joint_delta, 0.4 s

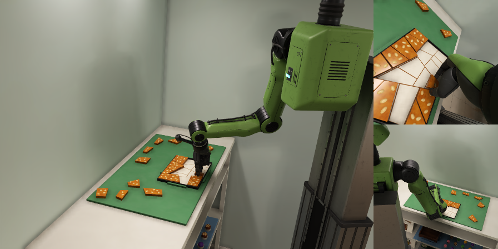R joints -8 21 93 -101 115, 301 -356 884, 0 21 -98, -45 -87 -19, 17, tips 14 24 124, 15 68 125, 6 43 69, -10 41 61. Torso joints 926. Base. Camera 609 973 1618, -16 -92 -36, -99 15 7

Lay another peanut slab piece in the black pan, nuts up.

R497498503503499485t500504499i500496500m500500500r500500500 B500500500
